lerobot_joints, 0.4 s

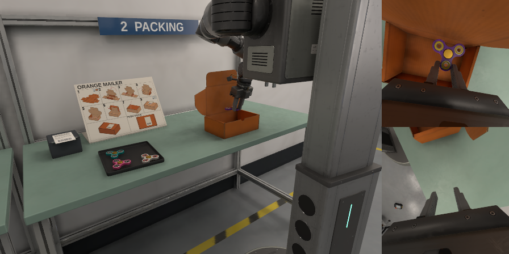R joints 108 33 -125 102 -62 10 -124, 529 -279 209, 0 0 -100, 98 18 0, 41. L joints 90 -14 -118 84 -69 -13 21, 500 -48 113, 29 6 -95, 20 -98 0, 28. Torso joints 843. Base. Camera -543 632 434, 88 -35 -32, -38 -92 -3
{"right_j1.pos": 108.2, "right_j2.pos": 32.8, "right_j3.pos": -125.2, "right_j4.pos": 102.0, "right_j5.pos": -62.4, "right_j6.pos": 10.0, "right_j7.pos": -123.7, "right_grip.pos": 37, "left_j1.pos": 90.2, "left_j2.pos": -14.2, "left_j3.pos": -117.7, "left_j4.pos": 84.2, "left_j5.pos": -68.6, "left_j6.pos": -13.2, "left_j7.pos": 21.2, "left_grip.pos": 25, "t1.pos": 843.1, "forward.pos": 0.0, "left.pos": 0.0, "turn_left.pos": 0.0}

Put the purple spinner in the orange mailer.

{"right_j1.pos": 108.1, "right_j2.pos": 33.0, "right_j3.pos": -125.2, "right_j4.pos": 101.9, "right_j5.pos": -62.3, "right_j6.pos": 10.0, "right_j7.pos": -123.9, "right_grip.pos": 37, "left_j1.pos": 89.9, "left_j2.pos": -15.1, "left_j3.pos": -117.8, "left_j4.pos": 82.6, "left_j5.pos": -68.5, "left_j6.pos": -13.4, "left_j7.pos": 20.5, "left_grip.pos": 0, "t1.pos": 843.5, "forward.pos": 0.0, "left.pos": 0.0, "turn_left.pos": 0.0}
